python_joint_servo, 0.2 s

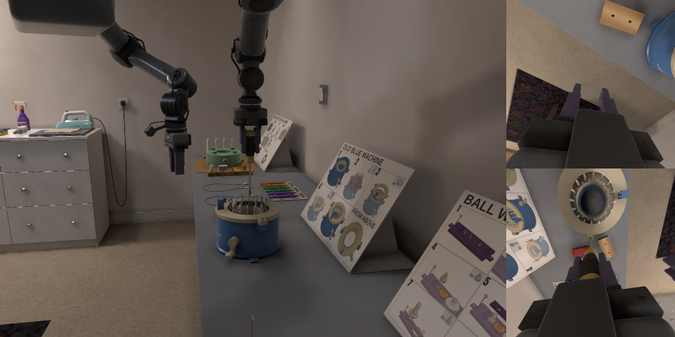R joints 82 -4 -113 66 -66 1 -89, 484 43 270, 0 0 -100, -95 32 0, 30. L joints 50 48 -92 110 -67 -35 145, 310 215 189, 0 0 -100, 0 -100 0, 36. Torso joints 749. Base. Camera -71 -932 473, 49 84 -23, 87 -50 1
right.servo_j([1.427, -0.069, -1.976, 1.160, -1.147, 0.019, -1.549])
right.gripper.move(0.030)
left.servo_j([0.881, 0.837, -1.609, 1.927, -1.167, -0.609, 2.538])
left.gripper.move(0.036)
torso.move(0.749)
base.move(0.000, 0.000, 0.000)

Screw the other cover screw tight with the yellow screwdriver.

right.servo_j([1.382, -0.058, -1.906, 1.129, -1.193, -0.030, -1.137])
right.gripper.move(0.000)
left.servo_j([0.881, 0.839, -1.609, 1.929, -1.169, -0.609, 2.539])
